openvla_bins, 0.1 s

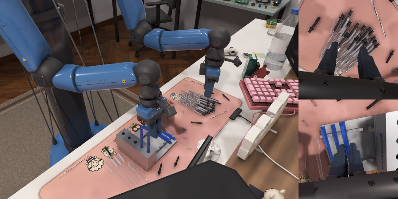R 21 110 744, 12 82 55, -65 48 -59, 9. L 239 -38 904, -1 77 64, -19 63 -75, 40. Base. Camera 1375, 1 -77 -64

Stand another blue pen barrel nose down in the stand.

126 122 120 111 140 113 1 128 128 128 128 128 128 110 128 128 128
